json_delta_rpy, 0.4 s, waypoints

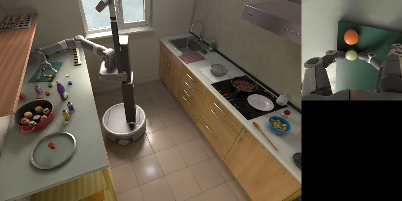R 729 -7 12, 1 1 -100, 99 14 1, 33, tips 0 -30 158, 30 117 163, 0 27 160, -30 119 162. Base. Camera -294 1589 1122, -3 -73 -68, -100 4 0

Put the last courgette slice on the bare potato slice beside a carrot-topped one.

{"arm": {"position": {"x": -1.3, "y": 0.7, "z": 3.8}, "rotation": {"roll": -0.2, "pitch": -0.1, "yaw": 0.0}, "grip": 0.12, "thumb": {"thumb_x": 0.0, "thumb_y": 2.3, "thumb_z": -0.8}, "index": {"index_x": 0.0, "index_y": -2.3, "index_z": 1.9}, "middle": {"middle_x": 0.0, "middle_y": -3.9, "middle_z": -1.0}, "ring": {"ring_x": 0.0, "ring_y": -6.8, "ring_z": 5.1}}}
